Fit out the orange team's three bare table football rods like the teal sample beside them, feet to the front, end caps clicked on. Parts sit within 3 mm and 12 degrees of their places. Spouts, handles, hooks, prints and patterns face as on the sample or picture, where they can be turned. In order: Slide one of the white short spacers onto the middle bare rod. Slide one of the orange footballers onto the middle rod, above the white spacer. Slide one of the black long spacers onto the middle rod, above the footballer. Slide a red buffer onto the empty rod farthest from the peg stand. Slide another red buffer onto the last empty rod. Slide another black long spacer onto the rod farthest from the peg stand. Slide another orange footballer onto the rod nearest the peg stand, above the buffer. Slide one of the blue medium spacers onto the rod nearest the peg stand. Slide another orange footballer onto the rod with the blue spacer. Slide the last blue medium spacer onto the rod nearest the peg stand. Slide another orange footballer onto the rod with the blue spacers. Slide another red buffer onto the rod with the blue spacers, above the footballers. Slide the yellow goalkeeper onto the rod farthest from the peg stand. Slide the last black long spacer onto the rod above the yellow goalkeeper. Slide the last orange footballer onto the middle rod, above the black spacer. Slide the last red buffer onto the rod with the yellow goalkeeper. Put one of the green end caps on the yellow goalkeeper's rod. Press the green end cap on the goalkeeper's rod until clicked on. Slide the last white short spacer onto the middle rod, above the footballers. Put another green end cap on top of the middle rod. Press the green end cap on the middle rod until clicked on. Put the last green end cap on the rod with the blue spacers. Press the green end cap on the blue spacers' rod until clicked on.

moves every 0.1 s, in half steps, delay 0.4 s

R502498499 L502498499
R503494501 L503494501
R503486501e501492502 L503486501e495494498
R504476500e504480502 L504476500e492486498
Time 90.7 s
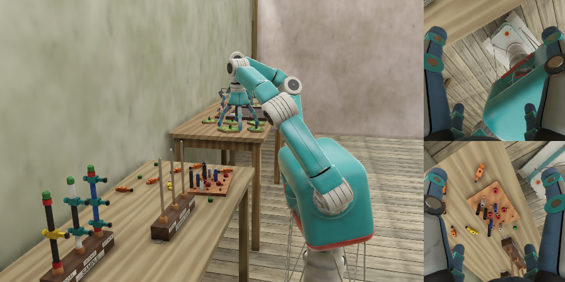C516 R528591725499600500503500400126t500427623i572500623m500572623r428500623e591574721 L525591622500600500497500600126t500573623i573500623m500427623r427500623e554567562

R504466500e505470502 L504466500e492478498
R504458500501500502500e504462502 L504458500501500502500e494472501
R503452501e501458502 L503452501e498468505
R502444499e497454495 L502444499e502468512
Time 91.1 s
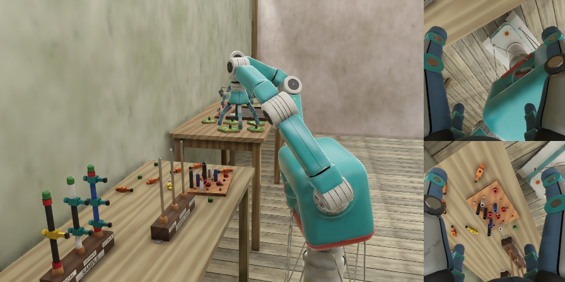C516 R529588725499600500503500400126t500427623i572500623m500572623r428500623e592572721 L525589622500600500497500600126t500573623i573500623m500427623r427500623e553566562

R500448500e498456497 L500448500e502468512
R502456499e499460503 L500456500e501466506
R501458502e502460503 L501458502e502464503
R503456501e501458502 L503458501e503464505
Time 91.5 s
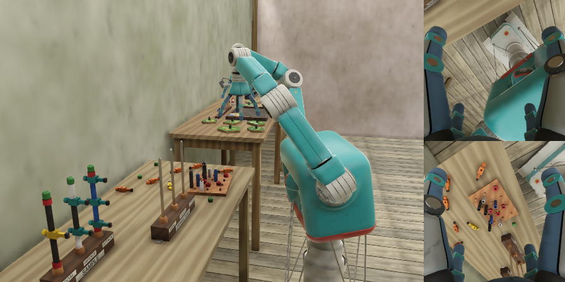C516 R529578725498600500503500400126t500427623i572500623m500572623r428500623e592563721 L525579622499600500497500600126t500573623i573500623m500427623r427500623e553559564

R502456499e500458500 L502456499e503464505
R502458499e501460502 L502456499e502464503
R500456500e500458500 L500456500e501464506
R501458502e499460503 L500458500e501464506
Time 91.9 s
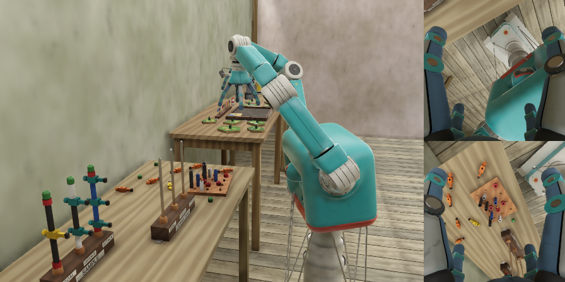C516 R529569725498600500503500400126t500427623i572500623m500572623r428500623e592554721 L525570622499600500497500600126t500573623i573500623m500427623r427500623e554551565

R500456500e500458500 L500456500e504464507
R500458500e501460502 L502456499e505462504
R502460499e502462503 L503460501e504462502
R503458501e501460502 L500460500e507460505
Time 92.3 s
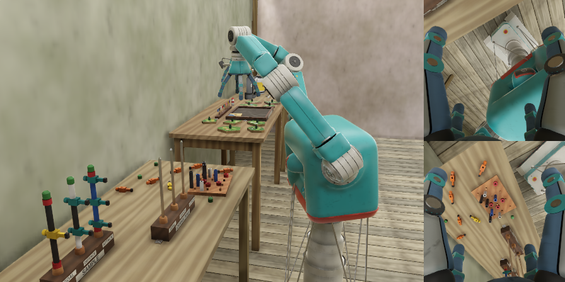C516 R529560725498600500503500400126t500427623i572500623m500572623r428500623e591545721 L525561622500600500497500600126t500573623i573500623m500427623r427500623e554544566

R500458500e501460502 L500460500e505462504
R500458500e498460501 L502458499e505460504
R500460500e500460500 L500460500e507462505
R502460499e500460500 L501458502e507462505
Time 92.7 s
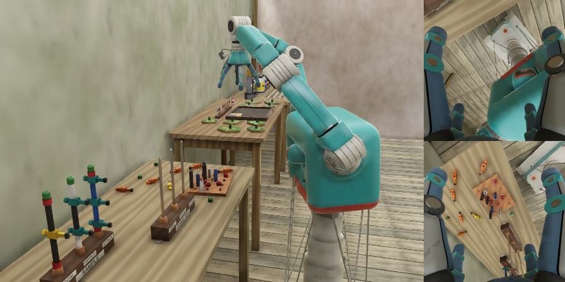C516 R529552725498600500503500400126t500427623i572500623m500572623r428500623e591536721 L525552622500600500497500600126t500573623i573500623m500427623r427500623e556535567

R502458499e500460500 L503458501e506460506
R500460500e499462503 L502460499e502462503
R500460500e499462503 L500462500e502462503
R501460502e499462503 L500460500499500498500e502462503
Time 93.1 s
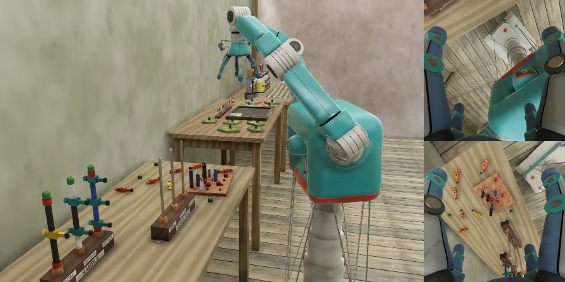C516 R529543725498600500503500400126t500427623i572500623m500572623r428500623e591528721 L525544622499600500497500600126t500573623i573500623m500427623r427500623e557527568

R501462502e501460502 L500462500e497462499
R502466499e503460505 L500466500e495460491
R501476497499500498500e503470505 L499476498e497468490
R500486500e499486503 L500486500e499484494
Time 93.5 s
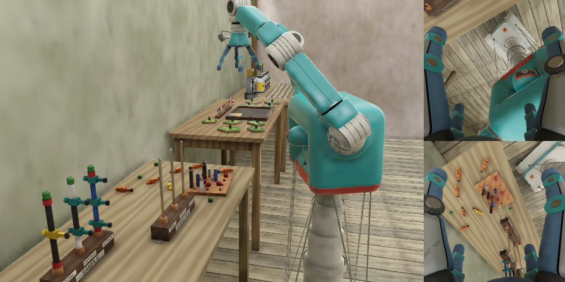C516 R529535725499600500503500400126t500427623i572500623m500572623r428500623e591519721 L525536622500600500497500600126t500573623i573500623m500427623r427500623e558519569

Re500498500
hold
R502496499
hold
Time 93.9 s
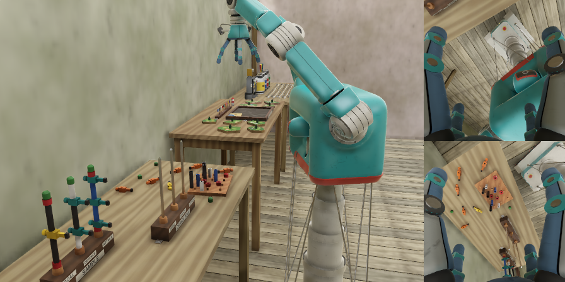C516 R529530725499600500503500400126t500427623i572500623m500572623r428500623e591513722 L525531622500600500497500600126t500573623i573500623m500427623r427500623e557513567

hold
E509507
E531525
E559547
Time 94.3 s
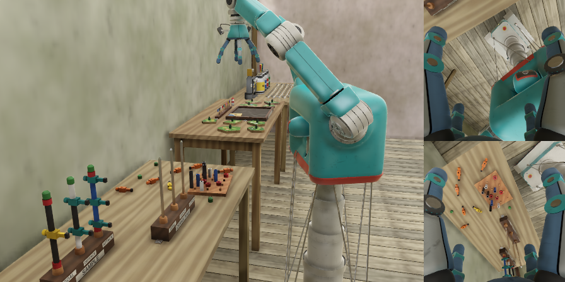C516 R528530725499600500503500400126t500427623i572500623m500572623r428500623e591513722 L525531622500600500497500600126t500573623i573500623m500427623r427500623e557513568

E575560
E570556
hold
hold
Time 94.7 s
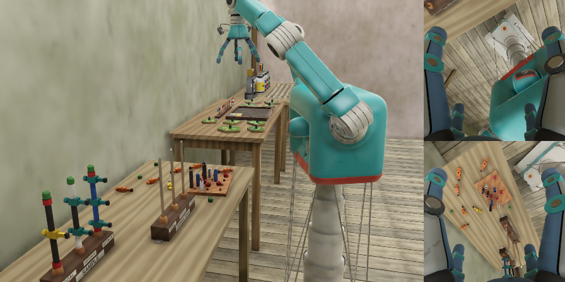C516 R528530725499600500503500400126t500427623i572500623m500572623r428500623e591513722 L525531622500600500497500600126t500573623i573500623m500427623r427500623e557513568

hold
hold
hold
hold
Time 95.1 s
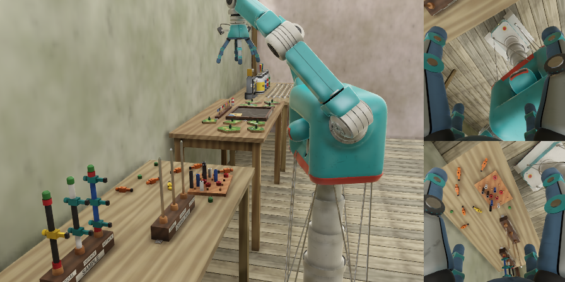C516 R528530725499600500503500400126t500427623i572500623m500572623r428500623e591513721 L525531622500600500497500600126t500573623i573500623m500427623r427500623e557513568

hold
B500500499
B501500492
B504500481
B506500467
R504498501 B508499455
R503498503 B510497446
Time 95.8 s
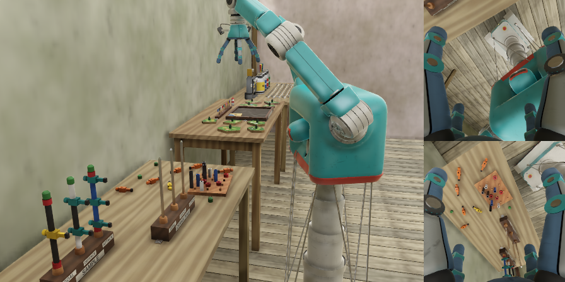C516 R528530725499600500503500400126t500427623i572500623m500572623r428500623e592513722 L525531622500600500497500600126t500573623i573500623m500427623r427500623e557513568

B512496439
L499498502 B513495436
B514493432
B515491432
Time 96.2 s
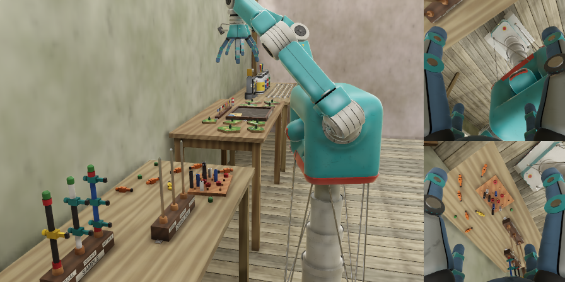C516 R539530732499600500492500400126t500427623i572500623m500572623r428500623e603513722 L524531630500600500508500600126t500573623i573500623m500427623r427500623e549513574

R501498502 L501498502 B515489436
R500498500 B515487441
B514485444
B513483451
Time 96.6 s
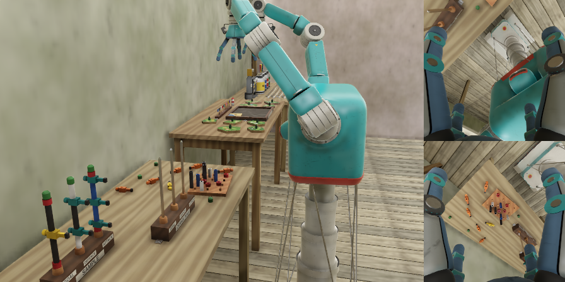C516 R563530744499600500470500405126t500427623i572500623m500572623r428500623e623513720 L525531648500600500530500595126t500573623i573500623m500427623r427500623e536513589

B512481458
B511479466
B510478475
R497498500 B509476483
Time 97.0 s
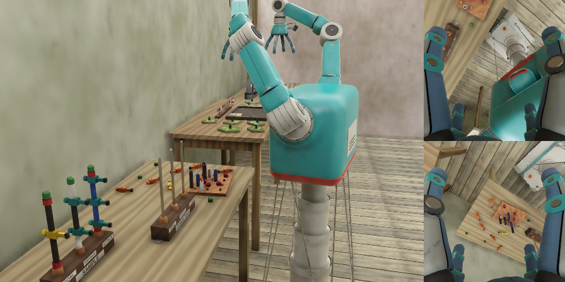C516 R588530750499600500449500414126t500427623i572500623m500572623r428500623e641513713 L529531665500600500551500586126t500573623i573500623m500427623r427500623e527513604

B507476489
hold
L501496496
hold
